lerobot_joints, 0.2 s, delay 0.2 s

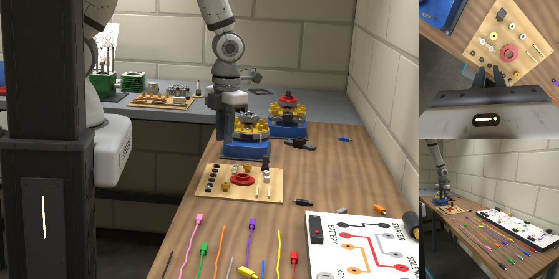R joints 84 22 136 1 22 -31, 102 -360 97, 1 -1 -100, -81 -59 0, 20. Torso joints 548. Base. Camera -1195 -299 473, 96 -2 -28, -1 -100 4
{"j1.pos": 83.6, "j2.pos": 22.1, "j3.pos": 135.6, "j4.pos": 1.2, "j5.pos": 21.8, "j6.pos": -30.8, "grip.pos": 18, "t1.pos": 548.3, "forward.pos": 0.0, "left.pos": 0.0, "turn_left.pos": 0.0}

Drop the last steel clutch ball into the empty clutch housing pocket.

{"j1.pos": 98.1, "j2.pos": 25.1, "j3.pos": 140.3, "j4.pos": 0.7, "j5.pos": 14.3, "j6.pos": -44.9, "grip.pos": 18, "t1.pos": 548.3, "forward.pos": -0.2, "left.pos": 0.0, "turn_left.pos": 0.0}
